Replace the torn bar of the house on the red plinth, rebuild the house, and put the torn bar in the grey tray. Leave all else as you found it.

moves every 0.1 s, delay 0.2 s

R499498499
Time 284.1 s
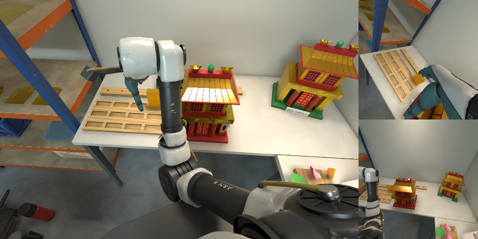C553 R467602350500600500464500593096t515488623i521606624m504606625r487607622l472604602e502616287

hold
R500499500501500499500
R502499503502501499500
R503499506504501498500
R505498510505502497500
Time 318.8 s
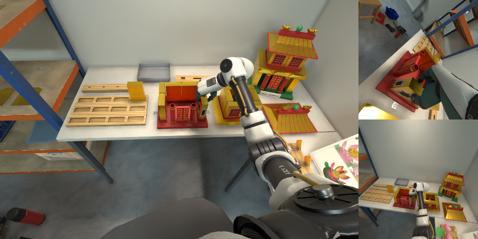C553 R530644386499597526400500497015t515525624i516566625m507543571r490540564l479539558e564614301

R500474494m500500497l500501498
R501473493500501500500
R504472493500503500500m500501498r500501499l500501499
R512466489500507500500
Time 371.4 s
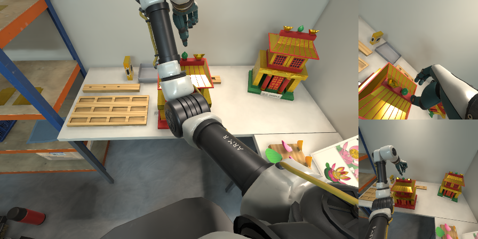C553 R506577394521598501497499600035t515522625i524571626m506572626r490541565l478539559e506586317

B527509508
B531511509
B534513510
B538514512
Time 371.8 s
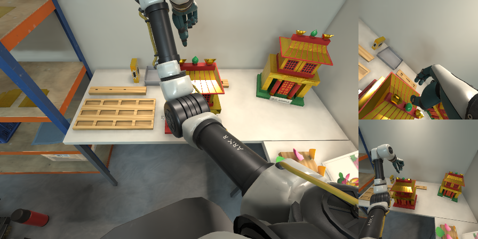C553 R506577394521598501497499600035t515522625i524571626m506572626r490541565l478539559e507586315

B541515513
B543516513
B545516513
B547517514
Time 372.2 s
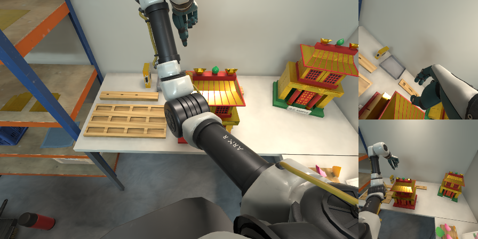C553 R506577394521598501497499600035t515522625i524571626m506572626r490541565l478539559e507586315

B546517514
B546517514
B546517514
B544516513
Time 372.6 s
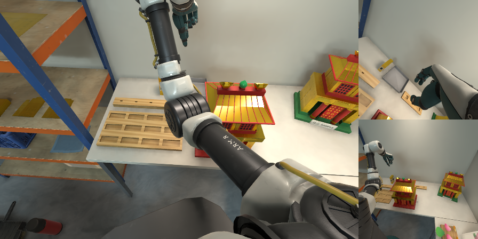C553 R506577394521598501497499600035t515522625i524571626m506572626r490541565l478539559e508586314

B542515513
B539514512
B536513511
B532512510
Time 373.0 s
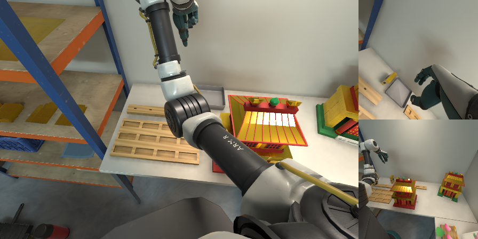C553 R506577393521598501497499600035t515522625i524571626m506572626r490541565l478539559e506586316

B528510509
B523508507
B518506505
B513505504
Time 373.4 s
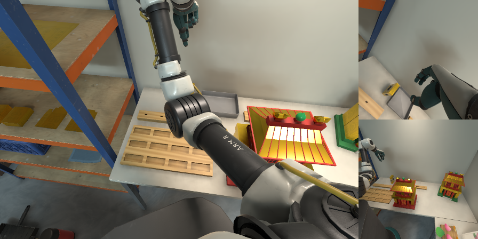C553 R506577393521598501497499600035t515522625i524571626m506572626r490541565l478539559e507586315

B507503502
hold
hold
hold
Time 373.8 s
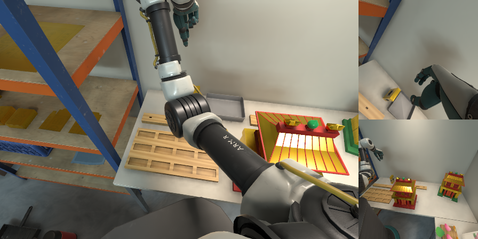C553 R506577393521598501497499600035t515522625i524571626m506572626r490541565l478539559e507586315

hold
hold
hold
hold
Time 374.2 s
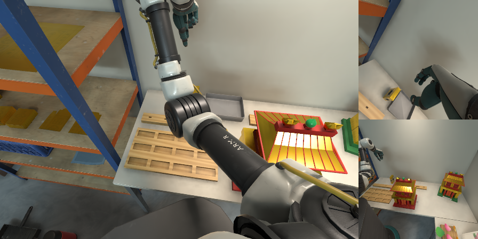C553 R506577394521598501497499600035t515522625i524571626m506572626r490541565l478539559e506586316

R500498498
hold
hold
hold
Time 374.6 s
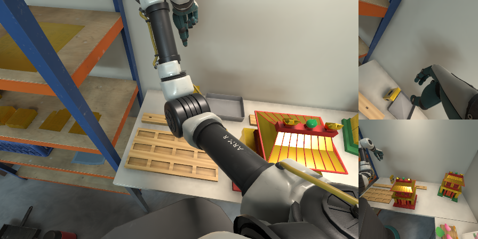C553 R506577394521598501497499600035t515522625i524571626m506572626r490541565l478539559e506586316

Rt500498501i499503501m500497498
Rt500489502i498514502m499485489
Rt500477501i495525501m499474471
Rt501473498i494525498m500478460
Rt500478497i494519496m501489464
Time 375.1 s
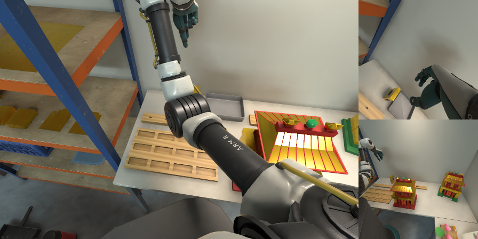C553 R506577394521598501497499600042t514514626i522581628m505561618r490541565l478539559e506586316

Ri496509497m501499481
Rm500499492
Rt500498500m500500497
hold
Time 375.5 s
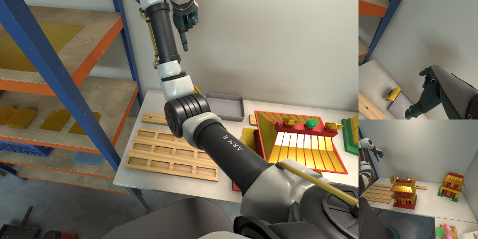C553 R506577394521598501497499600070t515489623i516604624m506544577r490541565l478539559e506586316

hold
R502506500t501506501i500497501
R505517501i500496501
R509531503500502501500t500504501i500496501
R512541505500504502500i500497501
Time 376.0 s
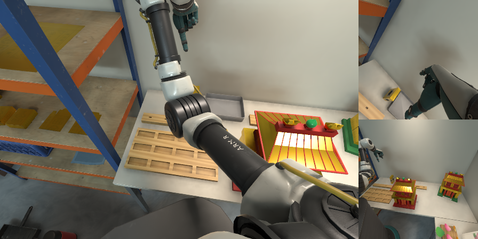C553 R507579394521598501497499600067t515491624i515604624m506544575r490541565l478539559e507589316

R514547506500505503500
R514550506500505504500
R515551507500505504500
R515552507501505503500
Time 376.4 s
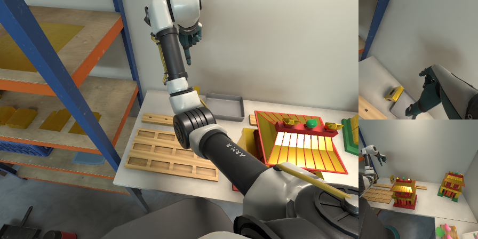C553 R511595396518598500502500600064t515493624i515600625m506544575r490541565l478539559e512598313

R515551507501505503500
R515551506500505503500
R514549506500504503500
R514546505500504503500
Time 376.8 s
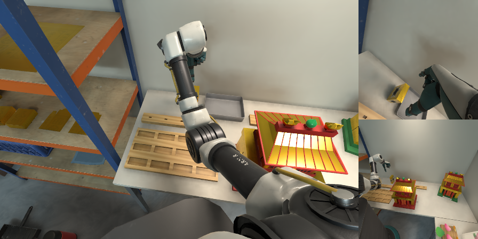C553 R518620400512599499510500600063t515493624i515600626m506544575r490541565l478539559e522610307

R510534504
R507522503501501501500
R502510501
R500502499
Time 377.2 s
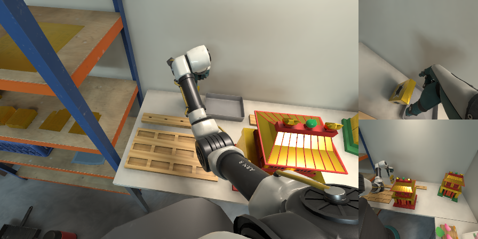C553 R523636402509600498514501599063t515493624i515600626m506544575r490541565l478539559e527614304

hold
hold
R500504497
R500510496
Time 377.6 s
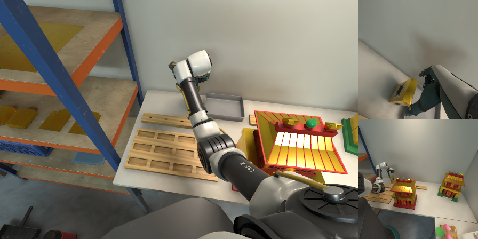C553 R524639403509600499515500599063t515493624i515600626m506544575r490541565l478539559e528614304

R499513497
R499511498
R499509499
R499508499
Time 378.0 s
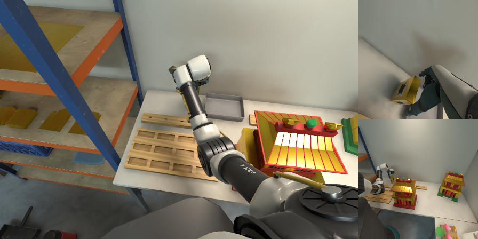C553 R523644402509600499515500599063t515493624i515600626m506544575r490541565l478539559e528616302

hold
R500500498
hold
Rt500512500i500491500
